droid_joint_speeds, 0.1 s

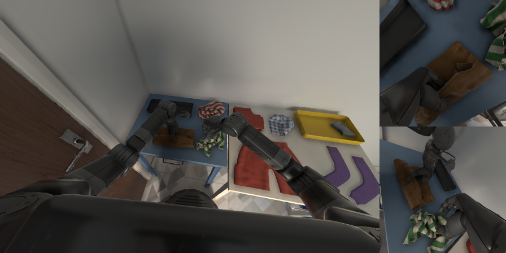R joints 32 30 -51 110 31 -70 22, 429 -64 903, 0 0 -100, 82 57 0, 29, tips 15 25 124, 23 69 125, 6 69 125, -10 40 66, -21 39 60. L joints 35 10 -32 66 28 -94 19, 444 138 798, -64 3 -77, -76 8 64, 13, tips 16 -26 124, 21 -54 125, 4 -53 125, -13 -56 122, -28 -90 109. Torso joints 396. Base. Head 5 55. Camera 64 6 1477, 57 5 -82, 9 -100 0

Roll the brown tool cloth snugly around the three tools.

[0.00, 0.00, 0.00, -0.01, 0.00, 0.01, 0.00, 0.70, 0.000, 0.000, 0.000, 0.000, 0.000, 0.000, 0.000, 0.000, 0.000, 0.000, 0.000, 0.000, 0.000, 0.000, 0.000, 0.23, 0.00, -0.25, -0.41, 0.38, -0.16, 0.05, 1.00, -0.001, -0.019, 0.000, -0.006, 0.020, 0.003, 0.000, 0.020, 0.003, 0.000, 0.000, 0.000, 0.000, 0.000, 0.000, 0.003, 0.000, 0.000, 0.00, 0.00, 0.00]
